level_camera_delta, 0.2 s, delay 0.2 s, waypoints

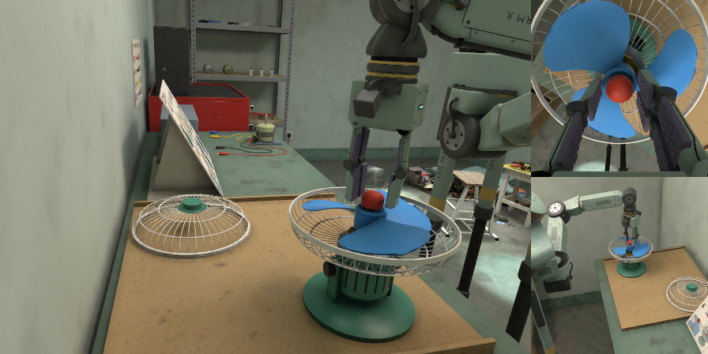R 161 180 491, 0 100 0, -80 0 60, 41. Base. Camera 380, 2 33 95, 100 -5 0

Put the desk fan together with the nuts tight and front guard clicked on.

R501500500500395500500 B499500500
